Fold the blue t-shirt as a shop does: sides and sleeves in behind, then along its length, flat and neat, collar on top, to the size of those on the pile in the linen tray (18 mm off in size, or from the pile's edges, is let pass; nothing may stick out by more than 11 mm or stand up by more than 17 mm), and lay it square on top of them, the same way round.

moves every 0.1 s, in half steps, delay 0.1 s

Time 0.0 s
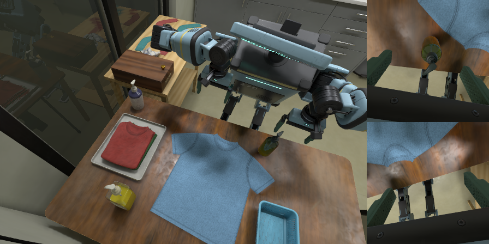C555 R538646385500600499410500543110e483613437 L616660346501600500410501543110e691617333

hold
B503497500
B511490500
B520482500
B527476500
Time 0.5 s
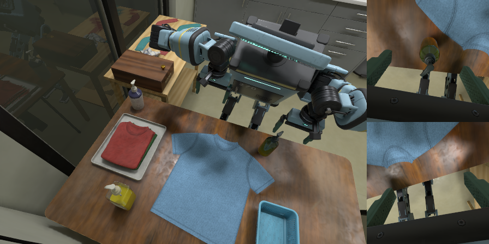C555 R535646384500600499410500543110e481613436 L614660345500600500410500543110e688617332

B529474500
B527475500
B520481500
B510490500
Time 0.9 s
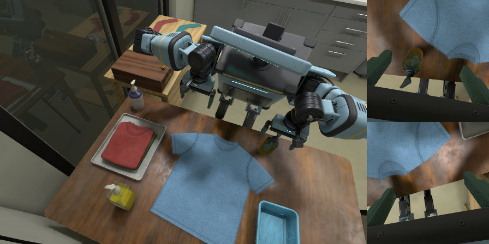C555 R519646377500600499410501543110e466613430 L597660338501600500410501543110e673617326

hold
hold
hold
hold
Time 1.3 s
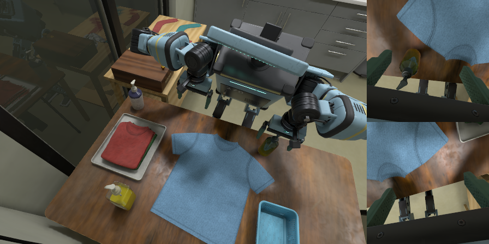C555 R518646377500600499410500543110e462613429 L596660338501600500410501543110e670617325

hold
hold
hold
R495506484498500501500 L492504486498500501500
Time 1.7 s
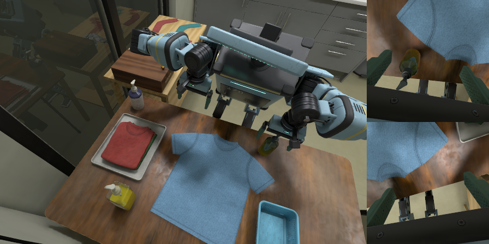C555 R517646377500600499410500543110e462613429 L596660338501600500410501543110e670617325

R489512468497500502494 L484506472495500504494
R488516459494500502500 L480510463494500502500
R487516455492500503497 L479512461494500502494
R484518452492500503500 L476512458492500503500
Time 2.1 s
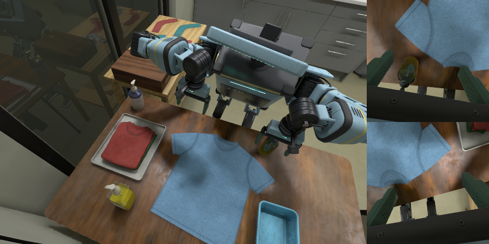C555 R515649370499600496410501543101e463614426 L592661331499600497410501543100e669618324

R484522447492500503495e506506481 L474514455491500504496
R484524445491500504500 L472516449491500504500
R483526443492500506495 L471518447491500504495
R479528438491500504500 L470520445489500506500e481508494
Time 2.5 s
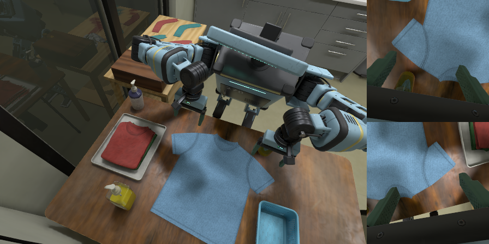C555 R512654358496599490410500543091e464616422 L587665321497599491410501543091e665620323

R478530437489500506495 L468522444489500506495e484508495
R480534435489500506500 L466522441489502506500e481508494
R479536434489500506495 L467526438489500506494
R476540433489500506500 L466528438488500507500
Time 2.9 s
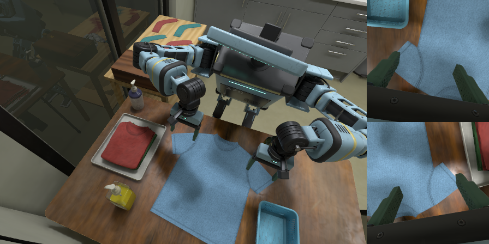C555 R507661344492598483410500543081e466620416 L579670308493598483410501543081e660623321

R477540432489500506494e509516476 L466530438488500507494
R475540432488500507500 L466532438488500507500
R475542432488500507495 L466534438488500507495
R474546435486500505500 L466534438488500507500
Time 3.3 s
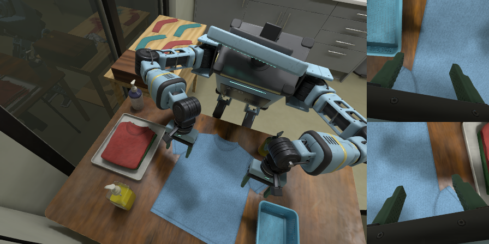C555 R501670329488596475410499543070e468624410 L572677294488596474410501543069e655627319

R474546435488500504495 L466534438488502507495
R474546437489502506500 L469536438489500506500e472520496
R475548439489502506495 L470538440491500504495e470516497
R474548442491500504500 L470536443491502504500
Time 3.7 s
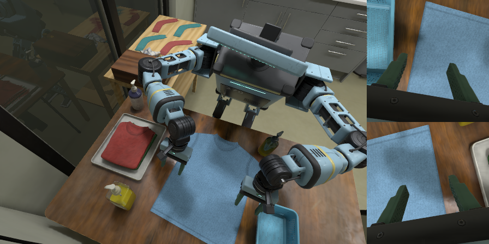C555 R496680315484593468410500544060e471630404 L565685280485593467410500543059e649632318

R474546445491500504495 L470538445492502506495
R478550447491500504500 L472542449492500506500
R479550448491502504496 L476540451491500504496
R479548451491502504500 L476540453491500504500
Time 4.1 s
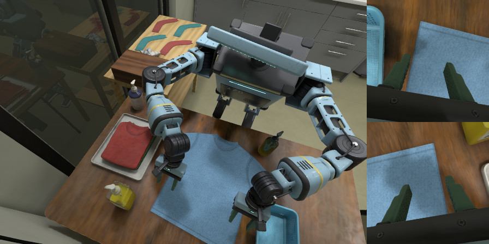C555 R490691302481590462410500544051e475637398 L559694268481590461410500544050e641638318

R480546455491500504496 L475538456492500506497
R480544460492500503500 L479538458494500505500
R483542463492500503497 L482536461492500503497
R485538466492500503500 L482532466492502503500e469518505
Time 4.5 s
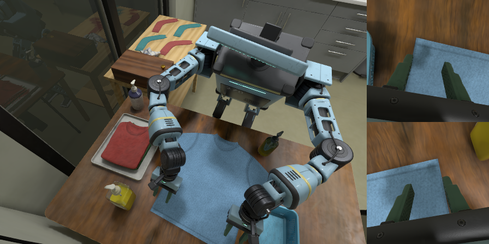C555 R486701293478588457410500544044e480644392 L554702259478588457410500544044e634645318

R485536469 L485530469494502502500
R487534472495502504500 L487528472495500504500
R491530477 L488526477
R494516485497500502500 L494514485496500501500
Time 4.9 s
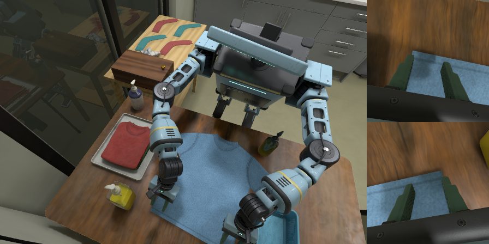C555 R483709286476585454411499545044e485650388 L551709252476585454411500545044e627649320

R496504495497500500497 L498504497497500500497
hold
hold
L500500500
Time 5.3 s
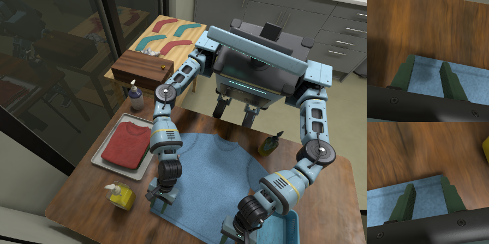C555 R482710285476585453411500545041e487651387 L550710251476585452411500545041e625651320

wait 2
R502504499 L500504500
R500508497 L500510497
R499514496 L500514497
R498516494 L499514498
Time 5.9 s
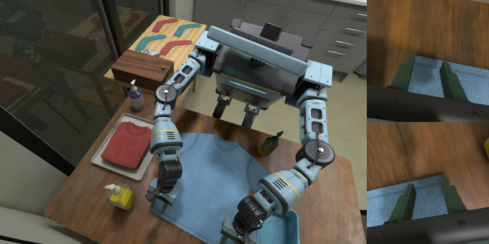C555 R482711284476585453411500545041e487652387 L550712250476585452411500545041e625652321

R499516496 L499516498
R498514497 L499516498
R498514497 L500514497
R500510497 L500510497
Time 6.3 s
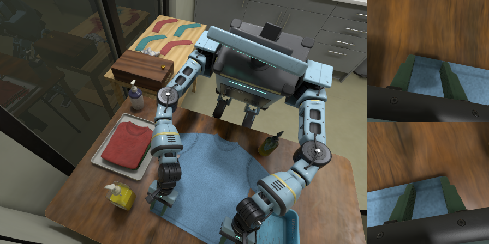C555 R482715283476585453411500545041e489654386 L550715250476585452411500545041e624654321

R500506497
hold
hold
hold
R498502501 L499502498
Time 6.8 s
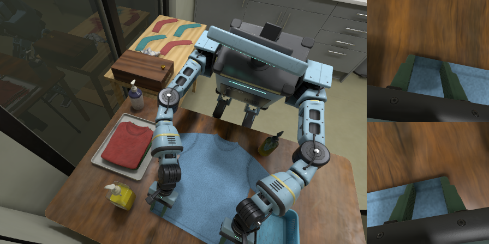C555 R482716283476585453411500545041e490655385 L550716250476585452411500545041e623654321

R500504500 L500504500
hold
L500502500
hold
hold
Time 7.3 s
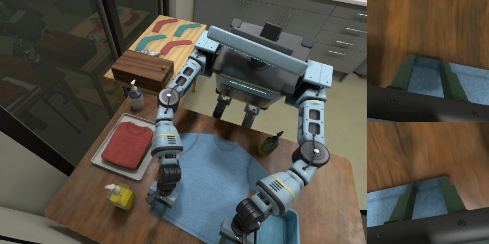C555 R482716283476585452411500545041e490655385 L550716250476585452411500545041e623655321

R500504500 L500502500
R500506500 L500504500
hold
hold
hold
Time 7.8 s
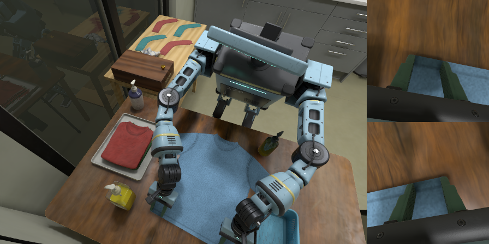C555 R482716283476585452411500545041e490655385 L550717250476585452411500545041e623655321

L499502498
L499504498
L500504500
hold
hold
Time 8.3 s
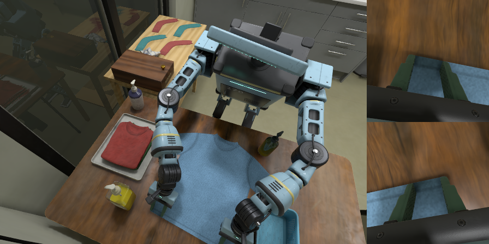C555 R482716283476585452411500545041e490655385 L550717250476585452411500545041e623655322

hold
L500502500
L500504500
hold
L499502498
hold
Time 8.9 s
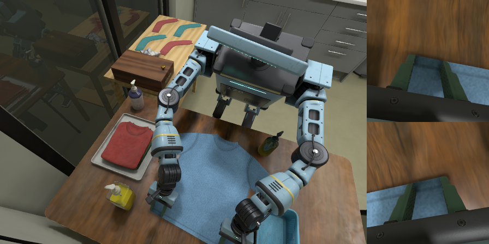C555 R482716283476585452411500545041e490655385 L550718250476585452411500545041e623656322

hold
L500504500
hold
L500504500
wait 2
R500506500501500502495 L500504500500500500494
hold
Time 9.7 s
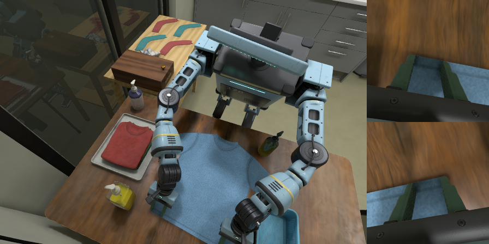C555 R482716283476584452411500545041e490655385 L550718250476585452411500545041e623656322

hold
R498506501502500499500
R498506501502500499495 L500504497502500499495
hold
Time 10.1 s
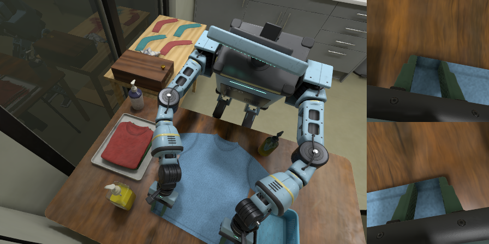C555 R482716283476585452411501545031e490655385 L550718250476584452411500545031e623656322

L502504499
hold
R498506501501500502494 L502504499500500500495
hold
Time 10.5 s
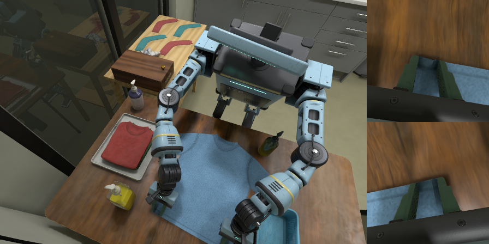C555 R482716283476585452411501545026e490655385 L550718250476585453411500545026e623656322

hold
hold
R497506502502500499495 L502504499502498499495
hold
L502504499499500498500
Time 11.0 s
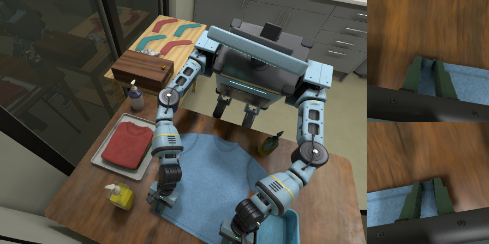C555 R482716283477585452411501545021e490655385 L550718250476585453411500545021e623656322

R497506500
R497506500501500502495 L502504499500500500494
hold
hold
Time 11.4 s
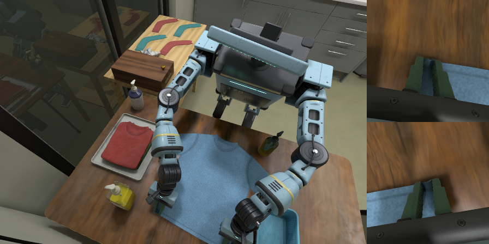C555 R482716283477585452410501544016e490655385 L550718250476584452411500545016e623656322

hold
R497506502501502502494 L503504498500500497494
hold
R496506501503500500497
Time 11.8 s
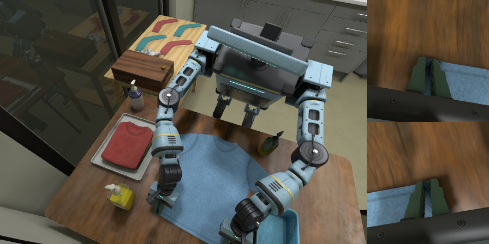C555 R482716283476584452411500545011e490655385 L550718250476585453411500545010e623656322

hold
L502504496500498500495
L502504496500498500495
hold
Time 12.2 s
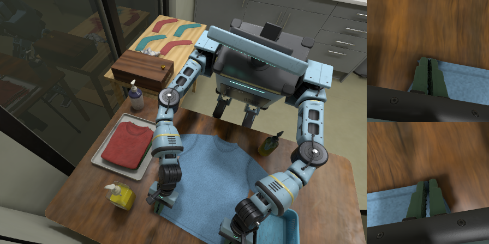C555 R482716283476585452410500545007e490655385 L550718250476585452411500545004e623656322

L503504498
hold
L503504498500500500490
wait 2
L503504498500500497500
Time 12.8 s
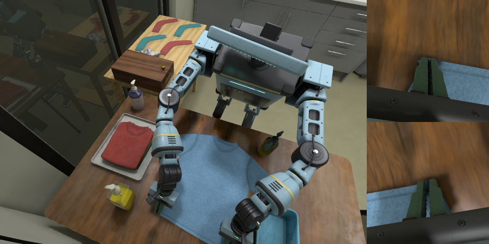C555 R482716283476585452410500545007e490655385 L550718250475584452411499545003e623656322

hold
hold
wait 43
R502490506 L505490504
R507474512 L506474511
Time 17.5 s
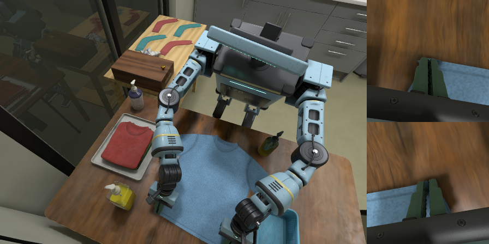C555 R482716283476585452410500545007e490655385 L550718250476585453411500546003e623656322

R510460517500500500495 L507458517e526466488
R515454521 L508452524
R516450525498500501500 L510448527
R514448529e469456523 L513448531500498500500
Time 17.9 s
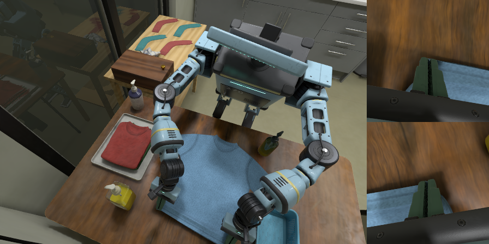C555 R485709286476585453410500545003e485650388 L551710254476585452411500545003e629650319

R515446534e470456527 L516444535498498501500
R517440537498500501500 L517440540
R520440540 L518440541498500501500
R519440543 L518440544
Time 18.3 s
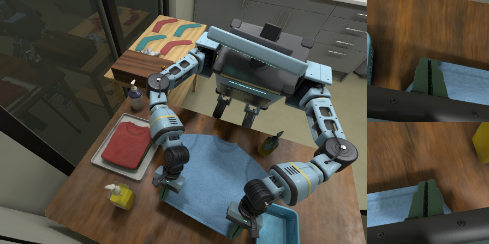C555 R489697294475584451411500545003e478641394 L554698262476584451410500544003e638642318

R520442545500498500500 L519442546e536460501
R522442546498498501500 L520442547500500500500e534460502
R523444548 L522444551497498500500e534464505
R523444548497500500500 L523446548e532464506
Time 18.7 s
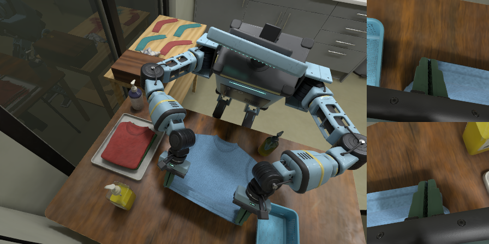C555 R493684304475583450410499544003e472633401 L558685272475583451410500544003e646634318

R522454546 L523456548
R520456545 L522456546500500500500
R518462541500500500500 L521462542
R518464539 L520466540498500501500
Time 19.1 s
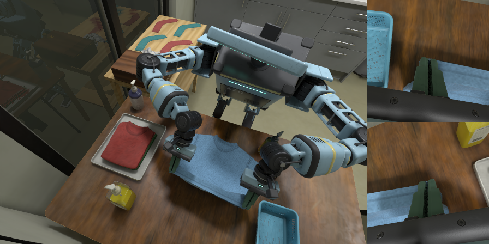C555 R498672314475582449410500544003e469627407 L563674283475582449410500544003e653627319

R515470537 L516472535
R511478529498500501500 L514476529
R506488515 L507486517
hold
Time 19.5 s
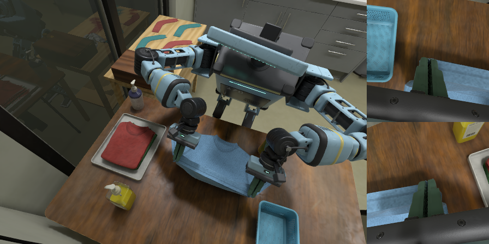C555 R501666322475582448410500544003e467624412 L567667291475582448410500544003e657624320

R500500500
hold
hold
hold
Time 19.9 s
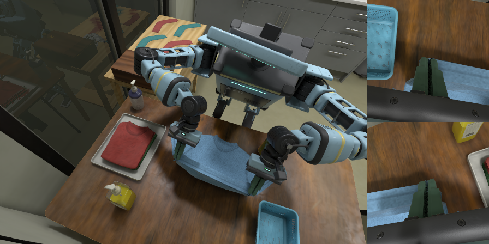C555 R502665323475582448410500544003e466623412 L567666291475582448410500544003e657624320

hold
hold
hold
hold
hold
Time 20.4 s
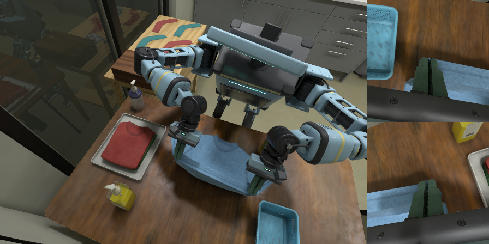C555 R502665323475582448410500544003e466623412 L567666291475582448410500544003e657624320

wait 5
R500498500 L501498502
R501488504 L502488503
R503476508498500501500 L503476508498500501500
R503468510 L503470510496500501500e505480506
R501464512497500502500 L503466510496500501500
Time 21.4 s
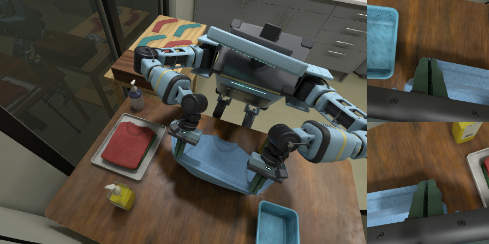C555 R502663323475581448410500544003e466622413 L567664292475582448410500544003e658623321

R501462512497500502500 L503462510497500502500
R503460510497500502500e501478512 L503460510497498502500
R503456510497500502500e502474513 L503456510
R501454512497500502500 L501454512496500501500
